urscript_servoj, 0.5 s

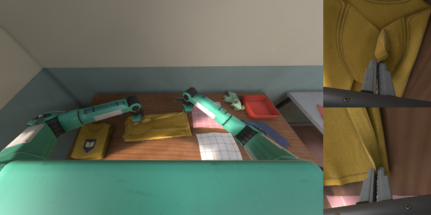R joints 39 27 -54 84 45 -90 -53, 595 -179 818, 0 1 -100, 100 9 0, 4. L joints 51 38 -79 104 57 -83 -20, 499 156 849, 0 0 -100, 100 9 0, 4. Torso joints 756. Base. Head 0 54. Camera 129 0 1537, 58 0 -81, 0 -100 0
servoj([0.6722, 0.4699, -0.9372, 1.4659, 0.7941, -1.5705, -0.9288]) # right
rq_move(246) # right
servoj([0.8815, 0.6649, -1.3825, 1.8170, 0.9879, -1.4561, -0.3468]) # left
rq_move(247) # left
set_torso([0.756])
set_base([0.000, 0.000, 0.0000])
set_head([0.0005, 0.9485])

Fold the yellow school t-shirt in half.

servoj([0.6597, 0.4751, -0.9396, 1.4743, 0.7891, -1.5626, -0.9239]) # right
rq_move(252) # right
servoj([0.8280, 0.6603, -1.4093, 1.8079, 0.9301, -1.4106, -0.3285]) # left
rq_move(251) # left
set_base([0.000, 0.000, 0.0001])
